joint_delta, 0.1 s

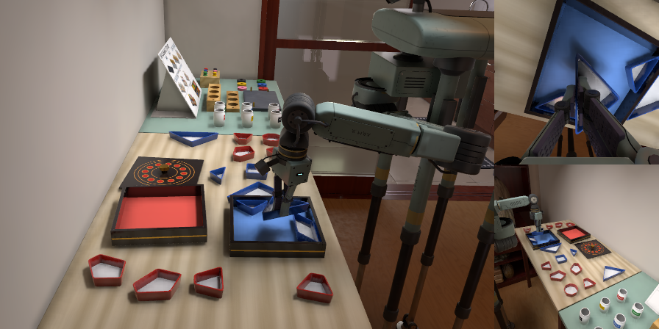R joints -107 98 76 115 73 96 -32, 519 302 92, 4 -9 -100, 37 -92 10, 2. Torso joints 578. Base. Camera 677 1177 621, -7 -90 -43, -100 6 4

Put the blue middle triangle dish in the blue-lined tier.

R508493492525490521635498 B500500500
